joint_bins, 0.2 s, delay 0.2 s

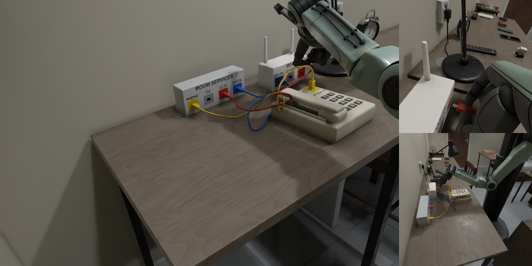R joints 90 24 88 -32 -83 84, -18 -661 832, 8 -40 -91, -99 -17 -2, 0, tips 22 42 127, 24 68 131, 8 54 75, -14 52 67. Torso joints 588. Base. Camera 542 133 1172, -20 -84 -51, -95 29 -11

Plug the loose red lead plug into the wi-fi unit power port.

131 124 123 129 142 134 0 128 128 128 128 128 128 128 128 128 128 128 128 128 128 128 128
